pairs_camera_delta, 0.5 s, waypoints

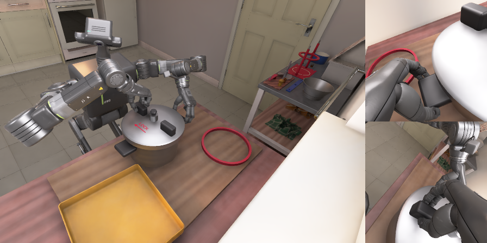R -180 -58 843, -9 76 65, 68 -43 59, 20, tips 14 32 124, 22 66 125, 5 67 125, -10 43 56, -22 42 51. L -14 -20 944, -35 86 38, -71 -51 49, 61, tips 16 -8 124, 23 -84 125, 6 -85 125, -10 -43 56, -22 -42 51. Base. Camera 720, 9 -76 -65

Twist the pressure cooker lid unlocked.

R: position x=-3 y=+2 z=-3 rotation rx=+0.2 ry=-1.6 rz=-1.2 grip=-15 thumb thumb_x=+6 thumb_y=+37 thumb_z=-19 index index_x=-2 index_y=-24 index_z=-9 middle middle_x=+0 middle_y=-24 middle_z=-12 ring ring_x=+0 ring_y=-1 ring_z=+0 little little_x=+1 little_y=-1 little_z=+1 | L: position x=+1 y=+0 z=+0 rotation rx=-0.1 ry=-0.1 rz=-0.2 grip=-14 thumb thumb_x=+1 thumb_y=-13 thumb_z=-2 index index_x=+0 index_y=+6 index_z=+0 middle middle_x=+0 middle_y=+6 middle_z=-1 ring ring_x=+0 ring_y=+0 ring_z=+0 little little_x=+1 little_y=+1 little_z=+1 | base forward=+0 left=+0 turn_left=+0.0
